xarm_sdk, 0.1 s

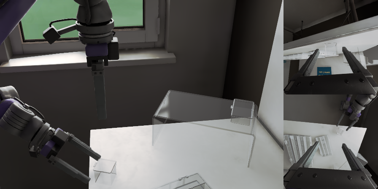R 445 -311 299, 0 0 -100, 0 100 0, 80. L 399 -218 35, 78 -26 -57, 32 95 0, 80. Camera 460 -867 625, 11 86 -49, 99 -13 -1
right.set_servo_cartesian([444.9, -311.3, 299.4, -180.0, 0.0, 180.0])
right.set_gripper_position(850)
left.set_servo_cartesian([399.0, -218.4, 35.3, 179.9, 55.0, 161.2])
left.set_gripper_position(850)

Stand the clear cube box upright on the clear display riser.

right.set_servo_cartesian([444.9, -311.1, 299.4, -180.0, 0.0, 180.0])
left.set_servo_cartesian([405.8, -221.0, 30.3, 179.9, 55.0, 159.7])
